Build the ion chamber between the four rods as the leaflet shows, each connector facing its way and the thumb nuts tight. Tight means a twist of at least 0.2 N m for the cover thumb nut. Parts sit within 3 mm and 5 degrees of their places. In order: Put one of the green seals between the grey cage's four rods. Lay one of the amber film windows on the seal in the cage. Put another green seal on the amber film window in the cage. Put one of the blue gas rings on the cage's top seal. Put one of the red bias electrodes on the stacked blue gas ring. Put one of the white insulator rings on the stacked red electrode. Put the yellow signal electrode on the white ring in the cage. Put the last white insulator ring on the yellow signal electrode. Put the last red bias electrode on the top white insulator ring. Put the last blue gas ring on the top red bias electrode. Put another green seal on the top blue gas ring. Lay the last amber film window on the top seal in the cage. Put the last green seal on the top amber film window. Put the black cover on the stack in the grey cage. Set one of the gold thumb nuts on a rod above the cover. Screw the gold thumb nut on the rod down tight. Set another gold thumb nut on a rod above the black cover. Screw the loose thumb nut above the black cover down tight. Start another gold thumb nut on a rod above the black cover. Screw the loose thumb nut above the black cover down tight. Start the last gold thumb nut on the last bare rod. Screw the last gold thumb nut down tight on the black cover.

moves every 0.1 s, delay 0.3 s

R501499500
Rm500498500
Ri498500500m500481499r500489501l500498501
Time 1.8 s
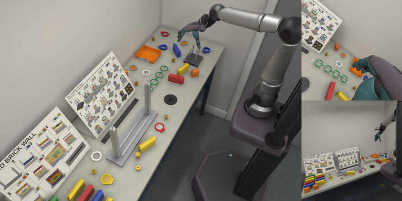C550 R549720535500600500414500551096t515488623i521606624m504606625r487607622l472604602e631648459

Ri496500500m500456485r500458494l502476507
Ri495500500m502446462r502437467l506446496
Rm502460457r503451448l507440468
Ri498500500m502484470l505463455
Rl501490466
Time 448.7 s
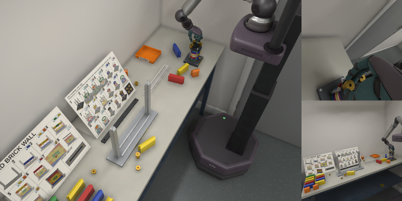C550 R573779618500600500600500504016t515532624i524561625m506563624r490543556l478542551e598657621

R502499500499551501500
R502499499499541501500t502514495i498492497m500495498
R502499499500527501500t501505499i499497500m500498500
Rt500499500i500501500m500501500
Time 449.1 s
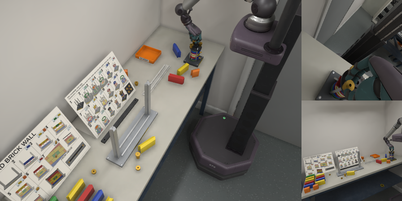C550 R573779619500600501582500443016t515532624i524561625m506563624r490543556l478542551e607663626

R501499499500506500500t500497500i500503500m500503500
Rt501496500i500505500m500505500
Ri500504500m500504500
Ri500504500m500501500r500500501l500500501
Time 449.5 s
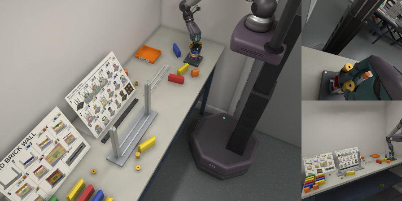C550 R573778619500600500557500418018t514530624i524562626m506564625r490543556l478542551e615664628

Rt500498500i500503500r500498504l500499504
Rm500500501r500499503l500499503
Rm501501501r500498506l501498505
Rl500500503
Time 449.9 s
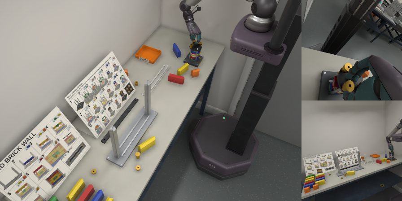C550 R573778619500600500556500417027t515527624i524567625m506568624r490543556l478542551e615664629

Rt500499500r500500504l500500503
Rr500500502l500500502
Rr500500502
Rr500500502
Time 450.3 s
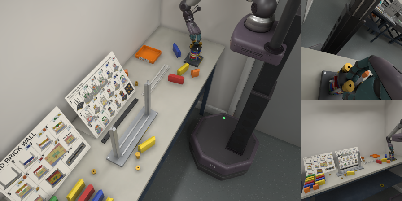C550 R573778619500600500556500417029t515525624i524569625m506569625r490540562l478540556e615664629

R500499499500498500500l501500501
R500494499500492500500r500500501
R499490498500481500500
R499489498500462500500l500499501
R500491497500444500500
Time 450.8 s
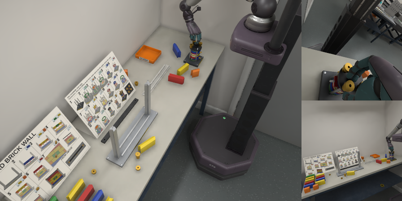C550 R573778619500600500557500418030t515525624i524569625m507569625r490541566l479540559e615664629

R500494498501431500500
R500496498501424500500
R500497498501422500500
R501498499501421499500
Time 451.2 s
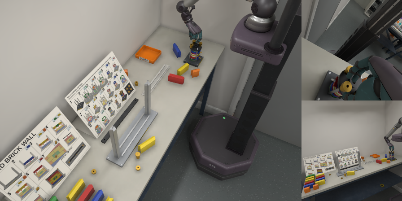C550 R573776618499600500585500447030t515525624i524569625m507569625r490540566l479539560e609661627

R501498499501420499500
R501499499501420499500
R501499498500420499500
R501499497500420499500e495476488
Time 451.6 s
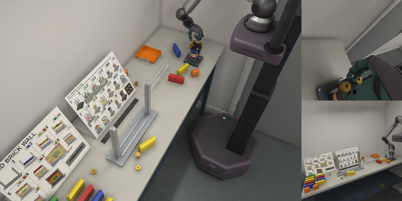C550 R573775618499600500597501526030t515525624i524569625m507569625r490540566l479539560e599654621

R502499497500421499500
R502499497500422500500e513483501
R503500496499423500500
R503500496499427500500
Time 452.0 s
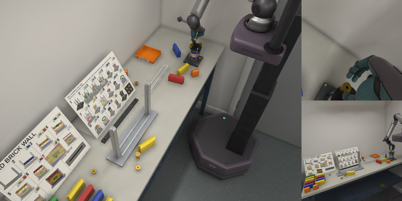C550 R573775619500600501544499590030t515525624i524569625m507569625r490540566l479539560e594646616

R504504495499440500500e532497515
R504506496500456500500e529503515
R504506497500474500500e521506512
Re512504507
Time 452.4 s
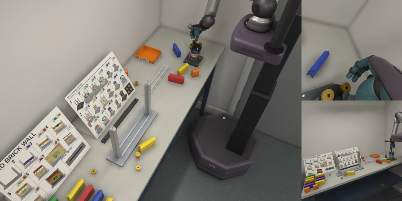C550 R573775619500600500465500594030t515525624i524569625m507569625r490540566l479539560e599641616

hold
hold
hold
R501500500
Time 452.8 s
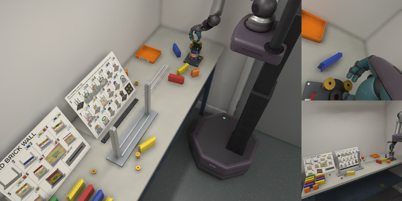C550 R574777618501600500439500579030t515525624i524569625m507569625r490540566l479539560e606641620

Rt500499500
R500503499t501505499i499497499m500497499r500500499l500500499
R499505499t500504500i500495500m500495500r499500500l501500500
R499505498
Rt500502501i500496501m500499501
Rt500502501i500495500m500502500
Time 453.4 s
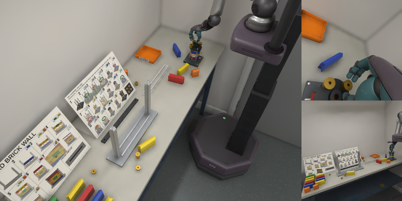C550 R574777618500600500439500579029t515525624i524568625m507568625r490540566l479539560e607642620

R501501499t500503501i500494500r501500500
Rt500505500i500499500
Rt500506500i499500499
Rt501508498i499493498m500496499l500500499
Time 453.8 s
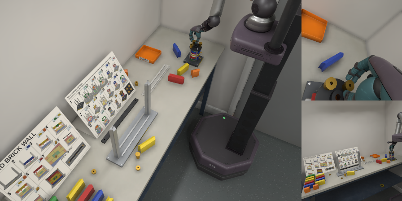C550 R573778618500600500439500579021t515529624i524563626m507566626r489540566l479539560e606643621

Rt502518494i498486496m499490497r500500497l500500498
Rt502524490i497483495m499487495l500500497
R501499500500501500500t502523491i497486495m499490496r500500497
R501499500500508500500t502524491i497486495m500490496r499500497l501501497
R501499500500517501500t503525491i497485495m500489496
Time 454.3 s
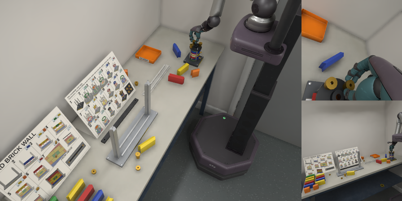C550 R573779618500600500439500579016t515532625i525561626m506565625r491540564l479539558e606643621

R500499500500531501500t503528488i496483494m500488495r500500497l501501498
R500499500500542500500t503523491i497486495m500490496r500501497l500500498
R500499500500549500500l500500498
R501499500500553499500t504526490i497486495m500490496r500501497l500500498e477507490
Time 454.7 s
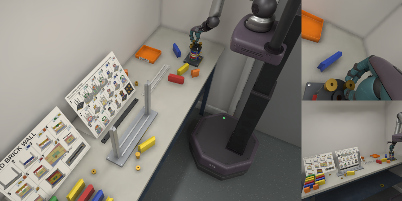C550 R573779618500600500447500585015t514533625i525560626m506564625r490540561l479540555e605644620

R501499500500555499500t505529488i496485494m499488495l500501498
R501499500500555499500t506532486i496484493m499487494r500501498
R501499500500555500500t506533485i496482493m499486494l500501499e492513500
R501499499500555500500r499501499l500501499
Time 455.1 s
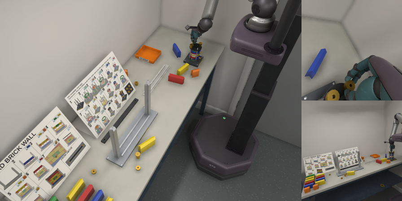C550 R573779618499600500495500600015t513532624i525559626m506564625r490541558l479540552e597645617

R502499499500556500500r499501499
R502499500499556500500
R502499499499555500500
R502499499499555500500e512521512
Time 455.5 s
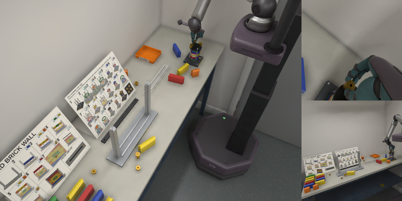C550 R572779618499600501551500586014t514533624i524560626m505564625r490542556l478542551e594649617

R502499499499555500500
R502499499499555500500
R502499499499555500500
R502499499499555500500
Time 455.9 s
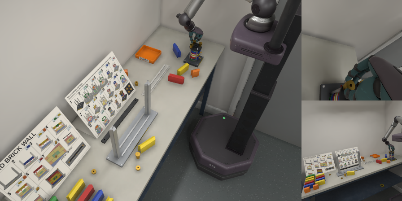C550 R573779619499600501591500543014t514533624i524560626m505564625r490543556l478542551e596654619

R502499499499555500500
R502499499499555500500
R502500498500555500500
R502499498500554501500
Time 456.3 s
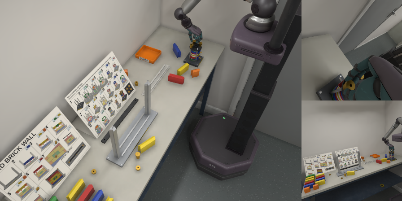C550 R573779619500600501599500485014t514533624i524560626m505564625r490543556l478542551e601660623

R501499498500547501500
R501499498500538501500
R501499498500525500500
R500499498
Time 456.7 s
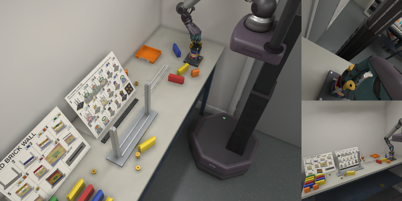C550 R573779619500600501574500433014t514533624i524560626m505563625r490543556l478542551e609664627

hold
hold
R500499498500500501500
hold
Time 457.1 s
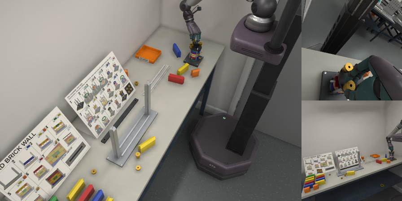C550 R574779619501600500554500416014t513533624i524559626m505564625r490543556l478542551e616665629

hold
Rt505525490i498486494m501490496
Rt502509498i499495499m500497499
Rt500499500i500501500m500501500
Rt500497500i499504500m499503500
Rt500496500i500505500m499505500
Rt501493499i500511499m500508500r500500503l500498504
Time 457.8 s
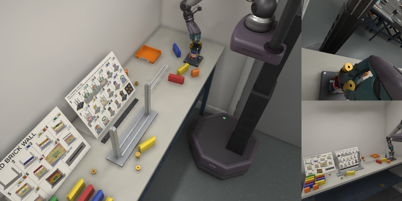C550 R574779619500600500553500415016t513531625i524560626m505564625r490543556l478542551e617665629

Rt502494500i499510499m501504500r500499504l500499503
Rt502497500i499505499m502499500r500498507l501498506
R500499499500499500500t501500500i500499500r500499504l501500503
R500494499500493500500r500501503l500500503
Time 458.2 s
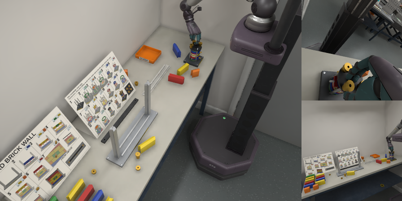C550 R573779619500600500553500415030t513525624i524568626m505571625r490542558l478540553e617665629

R499490498500484500500r500500502l500500502
R499489498500468500500r500500502
R500491498500453500500
R500494498500442500500r500500501l501500501
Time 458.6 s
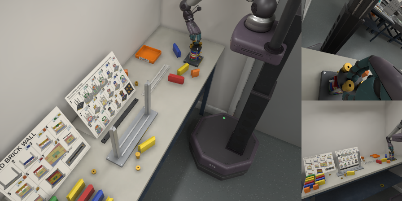C550 R573778619500600500556500417031t515524624i524570625m506569625r490542563l478540557e616665629

R500496498501436500500r500499501
R501498498501434500500
R501499498501435499500r500499501
R500502499500446499500
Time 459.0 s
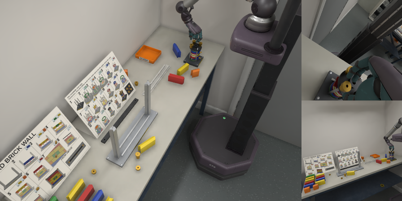C550 R573775618499600500588500453031t515524624i524569625m506569625r490541565l479539559e609661627

R500505499500460499500
R500505499500476500500
R501504499
hold
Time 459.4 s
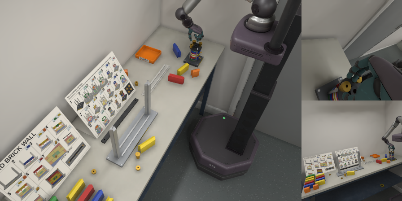C550 R573776618500600500599500516031t515524624i524569625m506569625r490540566l479539559e600656622

hold
hold
hold
R501503501t500503500i500499500m500499500
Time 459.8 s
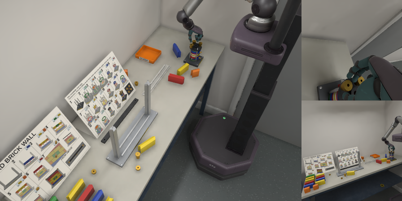C550 R573777618500600500595500531031t515524624i524569625m506569625r490540566l479539559e598655621

R500505502t501509498i499495499m500496499r500500498l500500499
R500506502t500504500i500495500m500495500r500501500l500500501
Rt500503500i500496500r500500501
Rt500496501i500497501m500499501r500500501
Ri500496500m500502500
Rt500499500i500499500m500499500
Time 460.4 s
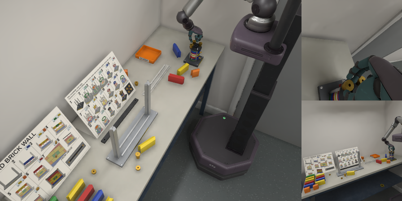C550 R573778618500600500595500531021t515530623i523566625m506566625r490540565l479539559e598656621

Rt501514497i499494498m500493498r500500498l500500498
Rt502526492i498489496m499487495r500500497
Rt503530488i498485494m499485493r500500497l501500497
Ri498485494m499485493r500500497
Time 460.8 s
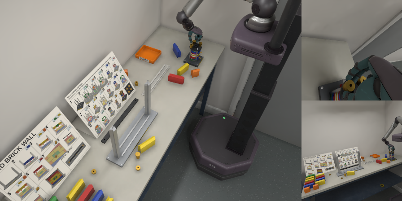C550 R573779619500600500595500531022t515527624i524564626m506565625r490540566l479539560e597657621

Rt502528488i498484494m500484493r500500497l501501498
R501499499500505500500t501520492i498488496m500488495r500500497l501500498
R501499499500512500500t500518494i498490497m500488496r500500497l500500498
R501499499500521500500l500500498
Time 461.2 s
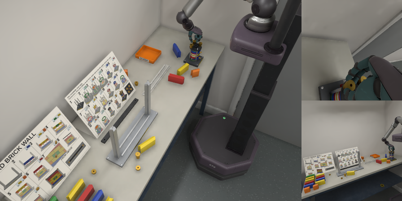C550 R573779619500600500595500531015t516533623i524562625m506564625r490540562l479540557e597657621

R501499499500528500500t501519493r500501497l500500498
R501499499500533500500
R501499499500536500500t503521492m499487494r500501498l500501498
R501499499500537500500t505524491i498489496m499485493
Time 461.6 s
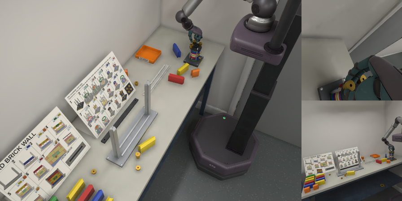C550 R573779619500600500598500518016t514532624i524561625m507564625r490540559l479540554e598658621

R501499498500538500500t506527489i498488495m499483492r500501499
R500499498500538500500t508529488i498488495l500501499
R500499498500538501500i498489496m498482492r500501499
R500499497500538501500t511529488m497483492r499501499
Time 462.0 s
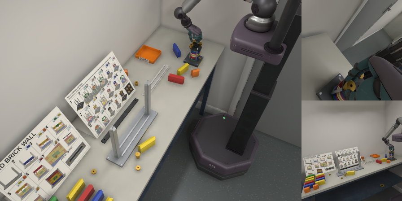C550 R573779619500600501598500480015t512532623i524560625m507564626r490541557l478541552e602661624

R500500497500538501500
R499500496500538501500t513528488r500501500
R499499497500537501500m497479490r500501500
R499499497500533501500t514528488
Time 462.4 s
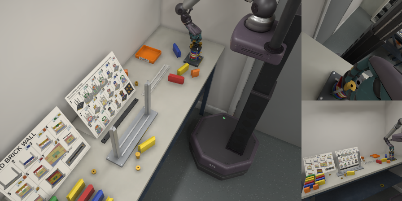C550 R573779620501600500583500444014t509533623i524558624m509565626r490542556l478542551e607663626

R499499497500527501500
R498499497500518501500t516529487i498492497
hold
Rt518529487m497478489
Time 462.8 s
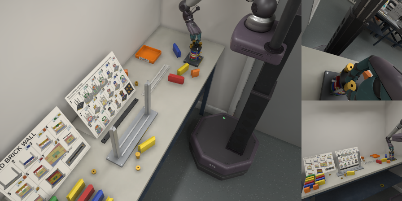C550 R574779620501600500557500418014t509533623i524557624m509566626r490543556l478542551e614665629

hold
hold
Rt513522492i497493497m500484493
Rt505508498i499498499m501495498
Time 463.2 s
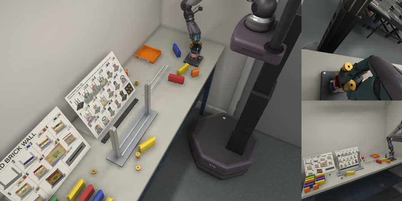C550 R574779620500600500548500412013t509534623i525557624m506566626r490543556l478542551e618666629

Rt500499500i500501500m501501500
Rt500497500i500503500m500503500
Rt501495500i500505500m500505500
Rt505492501i500510501m500506500r500498503l501498502
Rt506493501i499511501m501502500r500497504l500499503
Rt505496501i497509501m501498500r500500505l501498506
